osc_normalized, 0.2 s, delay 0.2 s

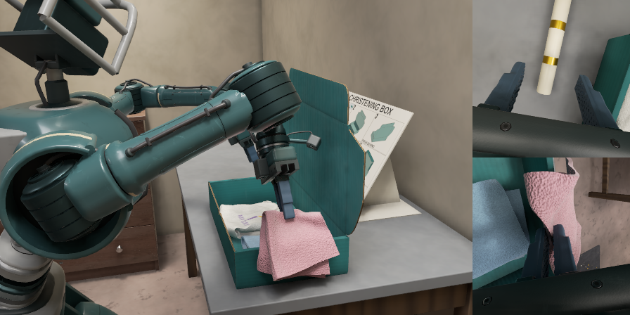R 426 -80 126, 1 -52 -85, 4 -85 52, 8. L 485 362 97, 34 0 -94, -2 -100 -1, 60. Base. Camera 148 -862 497, 22 93 -29, 97 -24 -4

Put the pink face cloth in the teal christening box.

[0.006, 0.097, -0.068, -0.002, 0.005, -0.008, 0.92, 0.000, 0.000, 0.000, 0.000, 0.000, 0.000, -0.09, 0.000, 0.000, 0.000]
